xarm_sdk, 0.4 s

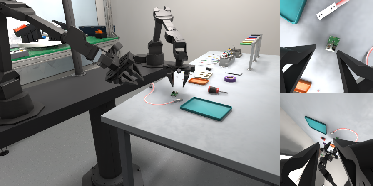R 459 -133 163, 35 70 -62, -77 -16 -62, 31. L 457 153 53, 0 -2 -100, -94 -33 0, 48. Camera 969 -662 413, -64 67 -38, 74 67 -5
right.set_servo_cartesian([459.0, -133.0, 162.6, -134.9, 28.8, -52.2])
right.set_gripper_position(399)
left.set_servo_cartesian([457.3, 153.4, 52.9, 179.8, -1.4, -70.7])
left.set_gripper_position(618)

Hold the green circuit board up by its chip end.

right.set_servo_cartesian([458.9, -133.0, 162.6, -135.0, 28.7, -52.3])
right.set_gripper_position(400)
left.set_servo_cartesian([446.5, 151.0, 33.3, 179.6, 0.3, -72.5])
left.set_gripper_position(592)
